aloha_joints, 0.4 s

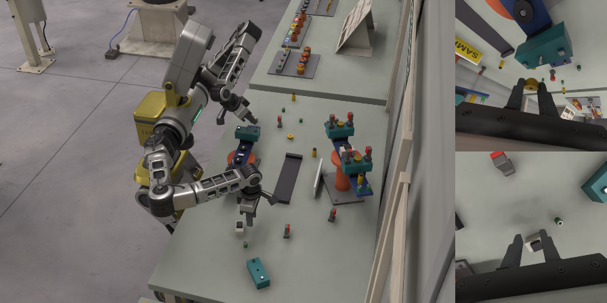R joints 107 66 -104 109 -83 90 41, 410 -311 927, -1 0 -100, 1 -100 0, 32. L joints 139 15 -101 131 -71 96 149, 302 104 1040, 46 42 -78, -69 73 -1, 25. Torso joints 346. Base. Camera 743 -1414 2206, -26 72 -64, 95 30 -5
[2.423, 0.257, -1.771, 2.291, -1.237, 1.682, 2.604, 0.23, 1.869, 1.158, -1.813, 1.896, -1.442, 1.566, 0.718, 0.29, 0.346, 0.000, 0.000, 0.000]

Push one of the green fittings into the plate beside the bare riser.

[2.441, 0.193, -1.732, 2.283, -1.149, 1.674, 2.679, 0.00, 1.839, 1.303, -1.824, 1.845, -1.503, 1.558, 0.527, 0.29, 0.347, 0.000, 0.000, 0.000]
